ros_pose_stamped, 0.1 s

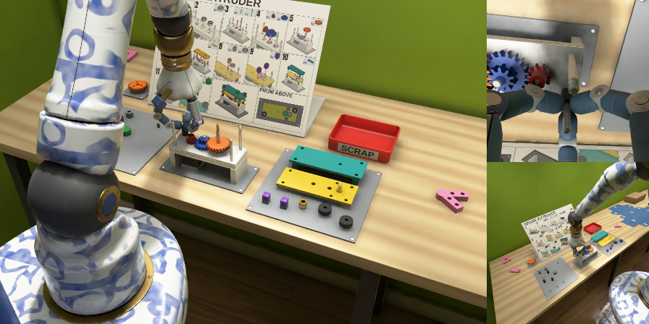R 486 46 75, 1 0 -100, 52 85 0, 8, tips 0 -13 132, 10 6 132, -10 6 132. Base. Camera -343 -363 694, 75 25 -62, 31 -95 -1
pose: {position: {x: 0.4858, y: 0.0463, z: 0.0749}, orientation: {x: 0.270, y: 0.963, z: 0.000, w: 0.006}}
gripper: {position: 0.0077}
thumb: {thumb_x: 0.0000, thumb_y: -0.0125, thumb_z: 0.1325}
index: {index_x: 0.0097, index_y: 0.0056, index_z: 0.1325}
middle: {middle_x: -0.0103, middle_y: 0.0058, middle_z: 0.1324}
base: {forward: 0.0000, left: 0.0000, turn_left: 0.000}

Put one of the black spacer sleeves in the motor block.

pose: {position: {x: 0.4859, y: 0.0463, z: 0.0727}, orientation: {x: 0.271, y: 0.962, z: 0.001, w: 0.006}}
gripper: {position: 0.0000}
thumb: {thumb_x: 0.0000, thumb_y: -0.0065, thumb_z: 0.1285}
index: {index_x: 0.0017, index_y: 0.0016, index_z: 0.1275}
middle: {middle_x: -0.0023, middle_y: 0.0018, middle_z: 0.1274}
base: {forward: 0.0002, left: 0.0000, turn_left: 0.000}
